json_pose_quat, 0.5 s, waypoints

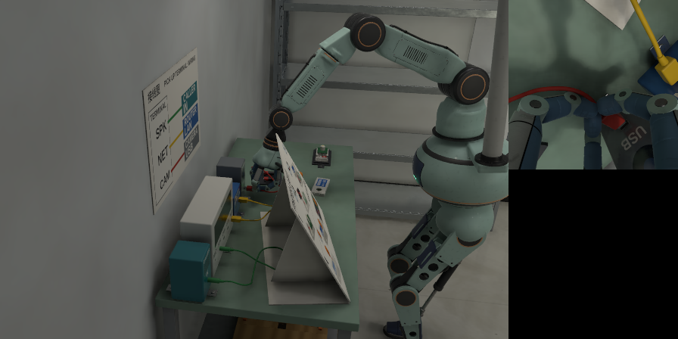R 591 226 33, 23 18 -96, 94 22 26, 0, tips 0 -3 132, 9 7 133, -8 4 131. Base. Camera 375 1609 797, 15 -89 -44, -99 -17 1
{"arm": {"position": [0.591, 0.226, 0.033], "rotation": [0.035, 0.609, 0.780, 0.140], "gripper": 0.000, "thumb": [0.000, -0.003, 0.132], "index": [0.009, 0.007, 0.133], "middle": [-0.008, 0.004, 0.131]}, "base": [0.000, 0.000, 0.000]}

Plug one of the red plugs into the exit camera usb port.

{"arm": {"position": [0.599, 0.226, 0.032], "rotation": [0.036, 0.608, 0.780, 0.141], "thumb": [0.000, 0.007, 0.125], "index": [-0.005, -0.003, 0.122], "middle": [0.003, -0.002, 0.122]}}
